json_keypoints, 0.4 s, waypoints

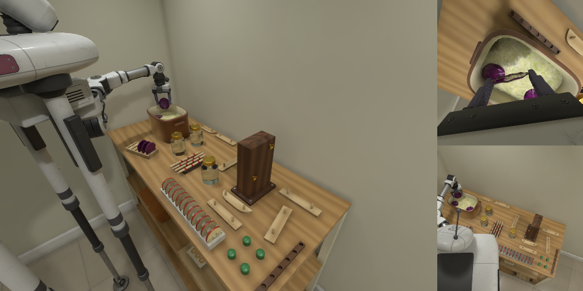R 847 172 999, -1 -1 -100, 37 -93 0, 75. Base. Camera -151 -748 1456, 75 40 -53, 44 -90 -4
{"arm": {"points": [848.1, 173.1, 1119.4, 829.4, 216.3, 999.2, 865.0, 128.1, 999.6]}, "base": [0.0, 0.0, 0.000]}

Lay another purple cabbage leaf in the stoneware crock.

{"arm": {"points": [849.9, 172.9, 1101.0, 832.5, 215.7, 981.0, 867.4, 130.0, 981.1]}, "base": [-0.1, -0.1, 0.000]}
